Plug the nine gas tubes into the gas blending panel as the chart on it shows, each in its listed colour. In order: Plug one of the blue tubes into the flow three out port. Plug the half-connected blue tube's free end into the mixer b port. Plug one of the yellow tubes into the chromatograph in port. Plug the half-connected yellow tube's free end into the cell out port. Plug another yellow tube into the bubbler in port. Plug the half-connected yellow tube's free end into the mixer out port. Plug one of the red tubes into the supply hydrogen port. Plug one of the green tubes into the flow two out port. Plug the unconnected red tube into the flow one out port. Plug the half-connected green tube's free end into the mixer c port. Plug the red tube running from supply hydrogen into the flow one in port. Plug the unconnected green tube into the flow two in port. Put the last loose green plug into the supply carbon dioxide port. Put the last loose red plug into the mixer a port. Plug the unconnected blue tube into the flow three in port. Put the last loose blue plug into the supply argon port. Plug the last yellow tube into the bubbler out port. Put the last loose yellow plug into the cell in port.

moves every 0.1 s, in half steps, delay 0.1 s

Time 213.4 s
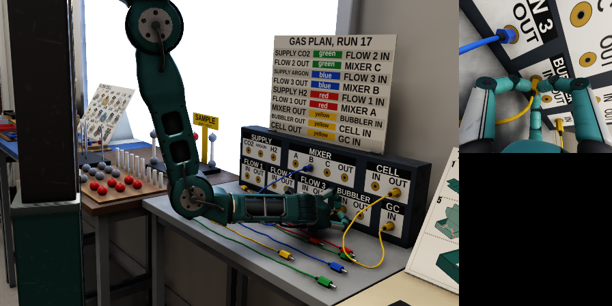C513 R576598533577512562557444440011t500485636i510506636m488507636e478568473

R501502501t500514490i481489483m519489484
R504502504t500516488i479488480m521488481
R505504506500500500500t500517487i477487477m523487478
R509504508501500499500m523487479
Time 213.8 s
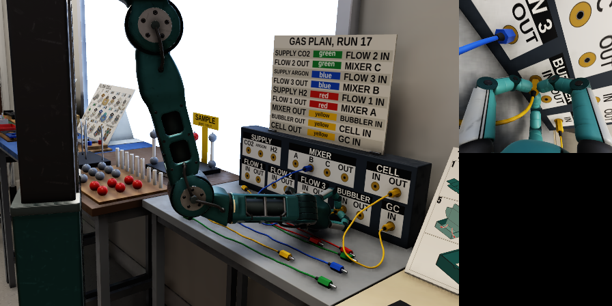C513 R576598533577512562557444440010t500485635i510506636m488507636e479568473

R512504511i477487478
R515504514
R518502514500500500500
R518502514
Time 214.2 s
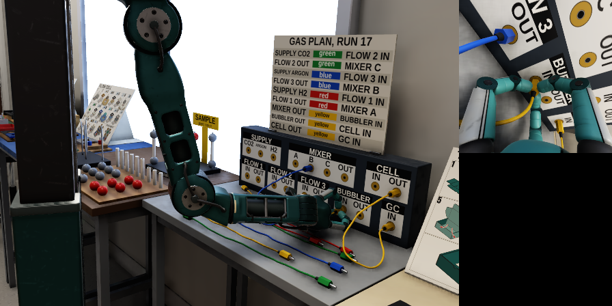C513 R577598534578511562557444439010t500485635i511506635m488507635e480568473

R518504514500500500500
R511504509t500516489i478488480m522487481
R507504505t500508494i488493489m513493489
R503502503t500497500i502501498m499501498
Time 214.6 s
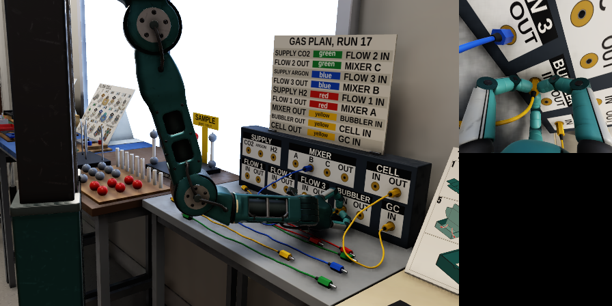C513 R577598535578510562556444439010t500485635i510506636m488507635e480568473

R501502501t500491502i509505501m492505501
R499502499t500491502i511506501m490506501
Rt500492502i511506502m491505502
R496498498t500498500i504503501m496502501
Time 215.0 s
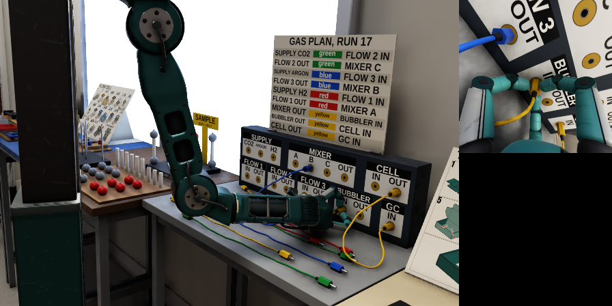C513 R578599535577511562557444439027t500477637i518511636m481511636e480568473

Rm500500501
Ri499499500
hold
hold
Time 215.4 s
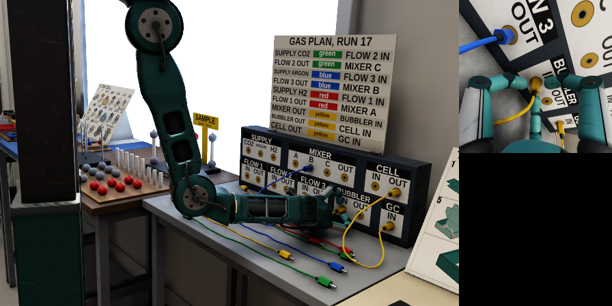C513 R577598534577511562557444439031t500476636i521512636m480512637e480568473

R491498492501502499500t500496500i504502500m496502500
R482498486t500490502i509505502m491505502
R478498482500502497500t500488507i513508510m487508509
R480496483500502497500t500483515i512507514m486508514
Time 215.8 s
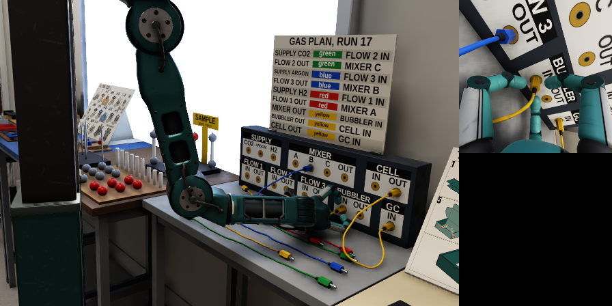C513 R575598533578510562556444438043t500470637i526515638m475515638e476569472

R480496483500502497500t500483513i512507511m487507511
R481494485502504496500t500482508i516509507m484509507
R480490483502504496500t500484502i517510503m483510503
R476484482500502494500t500483501i518511502m482510502
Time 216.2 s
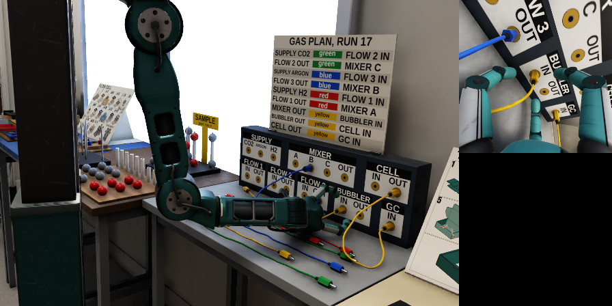C513 R570596528580507560552443437090t500447653i546527652m454527652e469570470

R466470480495500486500t500480500i517510500m483510500
R456456483492496475500t500480500i517510500m484509500
R451454498482488465500t500480500i516509500m484509500
R451462514473480460500t500488500
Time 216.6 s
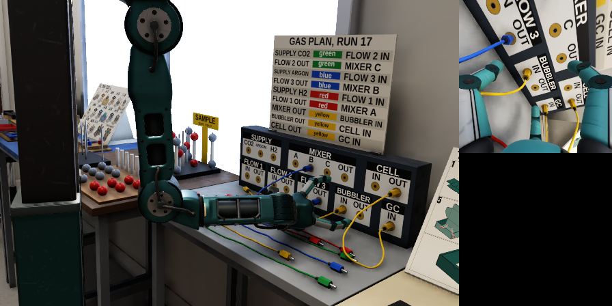C513 R562589525579500561546434441133t500425653i565537653m435537653e459570468

R456472523467474457500t500494500
R459478526467472457500m499501500
R461480529466470458500
R463480530466470458500
